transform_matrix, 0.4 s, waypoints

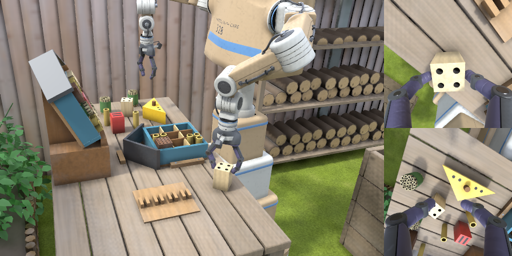R 303 -336 193, 0 -1 -100, -29 96 -1, 42, tips 0 -29 146, 0 29 146. L 310 338 76, -1 0 -100, 63 -78 0, 51, tips 0 35 146, 0 -33 147. Base. Camera 919 1174 715, -45 -78 -44, -88 48 4
right matrix: -0.958 -0.286 0.000 0.303 -0.286 0.958 -0.006 -0.336 0.002 -0.006 -1.000 0.193; gripper: 0.042; thumb: 0.000 -0.029 0.146; index: 0.000 0.029 0.146
left matrix: 0.775 0.632 -0.008 0.310 0.632 -0.775 -0.001 0.338 -0.007 -0.004 -1.000 0.076; gripper: 0.051; thumb: 0.000 0.035 0.146; index: 0.000 -0.033 0.147
base: 0.000 0.000 0.000

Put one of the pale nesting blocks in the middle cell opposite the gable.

right matrix: -0.958 -0.286 0.000 0.303 -0.286 0.958 -0.006 -0.336 0.002 -0.006 -1.000 0.192; gripper: 0.041
left matrix: 0.764 0.645 -0.009 0.311 0.645 -0.764 -0.002 0.333 -0.008 -0.004 -1.000 0.109; gripper: 0.032; thumb: 0.000 0.017 0.142; index: 0.000 -0.008 0.140
